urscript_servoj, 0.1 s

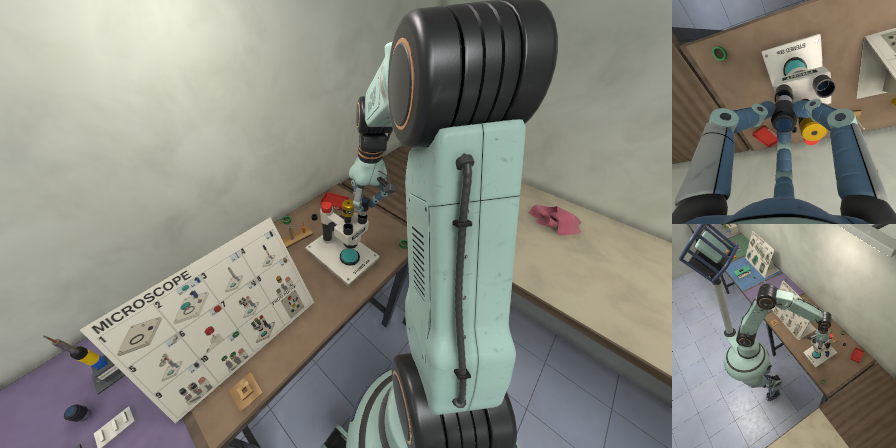R joints 39 16 102 6 55 -88, 366 -292 1060, 2 0 -100, 70 71 2, 23, tips 0 -20 147, 17 10 146, -17 10 147. Torso joints 290. Base. Camera 29 153 1543, 50 -49 -72, -70 -71 0
servoj([0.6845, 0.2774, 1.7887, 0.1093, 0.9648, -1.5357])
rq_move(213)
set_thumb([0.000, -0.020, 0.147])
set_index([0.017, 0.010, 0.146])
set_middle([-0.017, 0.010, 0.147])
set_torso([0.290])
set_base([0.000, 0.000, 0.0000])

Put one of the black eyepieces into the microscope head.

servoj([0.6795, 0.2789, 1.7891, 0.0980, 0.9629, -1.5246])
rq_move(239)
set_thumb([0.000, -0.009, 0.142])
set_index([0.004, 0.003, 0.140])
set_middle([-0.003, 0.002, 0.139])
